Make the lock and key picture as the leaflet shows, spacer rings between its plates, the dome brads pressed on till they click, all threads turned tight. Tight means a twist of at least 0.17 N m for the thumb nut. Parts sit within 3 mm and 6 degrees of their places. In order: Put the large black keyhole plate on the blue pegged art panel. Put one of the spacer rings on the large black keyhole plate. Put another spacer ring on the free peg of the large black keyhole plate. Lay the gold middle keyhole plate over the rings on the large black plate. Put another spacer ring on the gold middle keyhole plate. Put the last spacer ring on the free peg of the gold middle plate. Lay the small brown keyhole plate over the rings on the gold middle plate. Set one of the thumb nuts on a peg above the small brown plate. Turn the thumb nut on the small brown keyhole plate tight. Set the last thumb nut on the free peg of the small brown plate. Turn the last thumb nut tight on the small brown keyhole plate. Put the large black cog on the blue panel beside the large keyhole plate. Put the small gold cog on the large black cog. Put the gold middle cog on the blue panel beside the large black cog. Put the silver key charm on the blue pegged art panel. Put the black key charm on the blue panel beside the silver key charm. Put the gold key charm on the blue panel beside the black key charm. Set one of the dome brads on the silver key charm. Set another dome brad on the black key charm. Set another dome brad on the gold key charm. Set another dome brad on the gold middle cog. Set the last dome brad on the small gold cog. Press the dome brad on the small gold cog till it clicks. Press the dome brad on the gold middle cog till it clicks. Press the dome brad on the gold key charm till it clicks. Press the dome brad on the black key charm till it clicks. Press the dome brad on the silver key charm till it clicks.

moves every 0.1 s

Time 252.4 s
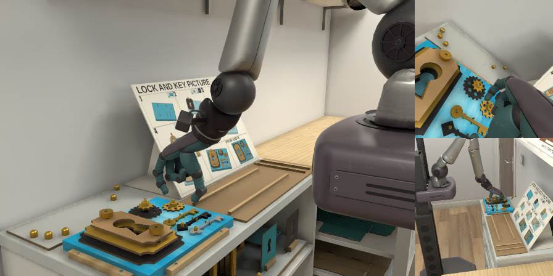C513 R485572430501600501419500558040t515508619i516583619m506544574r490540566l479539559e531436423

R480504518498499502500t501512491i501491493e502510513
R477505521498499502500t501511497i501490499
R474505524498500502500t501511499i501489500
R472506524497500502500t500500499i500499499
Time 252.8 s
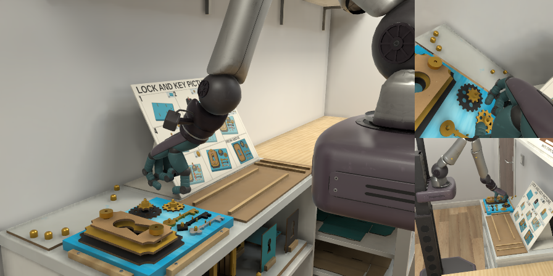C513 R478573436500600499418500558019t517523607i517570608m506544574r490540566l479539559e531439427

R471506525497499502500t500501499i500499498m500500497r500500498l500500499
R471507525497499502500t500503500i500498500m499500500r500500501l500500501
R472506525498499502500t499497500i500496500m499500500r500500501l501500500
R472507525498500502500t500500501i500497501m500500502l501500501
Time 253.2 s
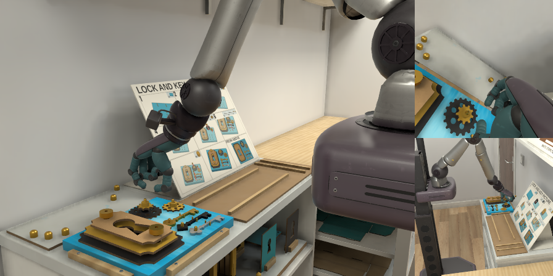C513 R468576445498600495418501557014t517526606i517566607m506544573r490540566l479539559e529444431

R471506525498499502500t500501500i500499500
R471507525498499503500t501505499i501498499m500500499r500500498l500500499
R471507525497499503500t500500499i500499500m500500501r500500499l500499500
R472506525t500502499i500497499m500500499l500500499
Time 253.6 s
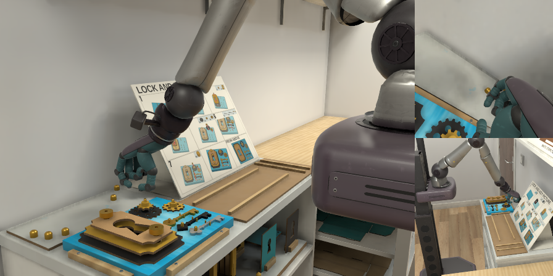C513 R459578451496600493417500556012t517527606i518565607m506543573r490540565l479539559e527449435

R472506525497500502500t500502501i499500501m500500501r500500501l500500501
R473507523498500502500t500502500i500499500m500500499l500501500
R474507522498500502500t500501501i500501501m500500501l500500501
R478507519498499502500i500501500
